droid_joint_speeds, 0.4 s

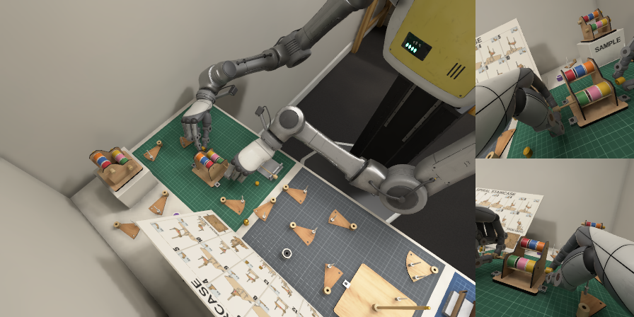R joints 8 28 1 102 78 -44 -21, 649 -269 43, 34 63 -70, 79 20 57, 1, tips 16 38 135, 17 62 136, 7 47 75, -11 44 67. L joints 34 -1 -62 84 -28 -83 92, 617 -133 32, 39 -15 -91, -90 -27 -35, 0, tips 18 -39 122, 19 -62 124, 7 -48 69, -11 -46 61. Torso joints 748. Base. Camera 773 181 737, -24 -43 -87, -84 55 -4

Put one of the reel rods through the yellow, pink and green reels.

[0.00, 0.00, 0.00, 0.00, 0.00, 0.00, 0.00, 1.00, 0.000, 0.000, 0.000, 0.000, 0.000, 0.000, 0.000, 0.000, 0.000, 0.000, 0.000, 0.000, 0.18, -0.02, -0.14, -0.13, 0.14, -0.05, 0.17, 1.00, 0.000, 0.000, 0.000, 0.000, 0.000, 0.000, 0.000, -0.002, -0.002, 0.000, 0.000, 0.000, -0.001, 0.000, 0.000, 0.000]
